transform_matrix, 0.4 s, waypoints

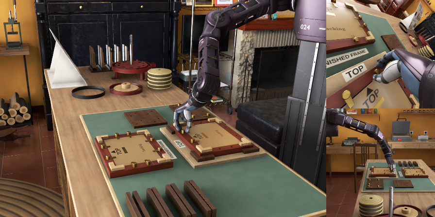R 536 -249 62, 3 7 -100, -1 -100 -7, 24, tips 13 22 105, 20 57 106, 6 59 106, -8 35 54, -18 34 49. Base. Camera 1423 482 568, -68 -64 -35, -69 72 2
matrix: 0.999 -0.008 0.033 0.536 -0.010 -0.998 0.068 -0.249 0.032 -0.068 -0.997 0.062; gripper: 0.024; thumb: 0.013 0.022 0.105; index: 0.020 0.057 0.106; middle: 0.006 0.059 0.106; ring: -0.008 0.035 0.054; little: -0.018 0.034 0.049
base: 0.000 0.000 0.000

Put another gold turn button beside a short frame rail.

matrix: 1.000 0.001 0.024 0.425 -0.001 -0.998 0.065 -0.354 0.024 -0.065 -0.998 0.082; gripper: 0.023; thumb: 0.013 0.021 0.105; index: 0.020 0.056 0.106; middle: 0.006 0.057 0.106; ring: -0.008 0.034 0.056; little: -0.018 0.033 0.050
